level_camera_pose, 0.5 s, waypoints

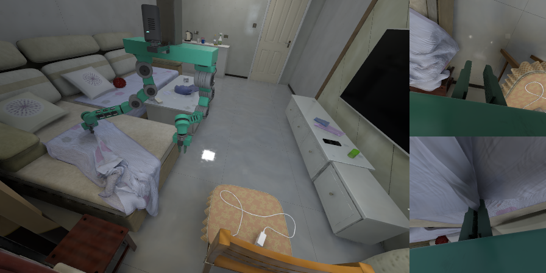R -980 891 1095, -45 82 36, -63 0 -77, 4. L -90 715 705, 0 100 -1, 97 0 -25, 26. Base. Camera 1334, 5 63 78, 100 -9 0
R255723524455582536437500423004 L477679426500600499597500475026 B500500500

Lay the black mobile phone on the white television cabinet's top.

R230722548450578539438500421000
